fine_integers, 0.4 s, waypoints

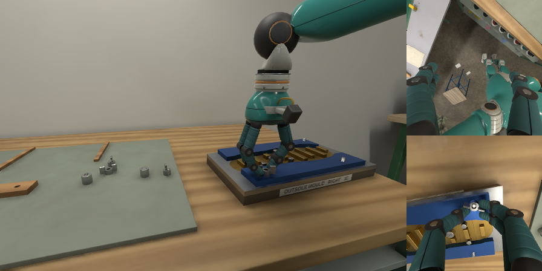R 336 -412 900, 0 0 -100, 56 83 0, 15, tips 0 -16 145, 12 16 146, -12 16 146. L 327 330 1317, 0 0 -100, 0 -100 0, 126, tips 0 75 145, 12 -74 147, -12 -74 147. Base. Head -46 16. Camera 173 -67 1067, 67 -69 -28, -72 -70 0
33630,-41162,89994,-9208,-30007,57,1476,0,-1582,14460,1152,1599,14611,-1152,1610,14590,32683,32990,131715,31385,13,49,12610,0,7512,14545,1151,-7406,14654,-1151,-7406,14654,0,0,0,-7993,2803

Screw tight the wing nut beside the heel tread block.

33377,-41413,90042,-17639,-25966,-14,0,0,-147,13835,1151,418,14192,-1152,498,14197,32681,32991,131717,31386,13,49,12610,0,7515,14544,1151,-7406,14654,-1152,-7407,14654,6,6,0,-7992,2801
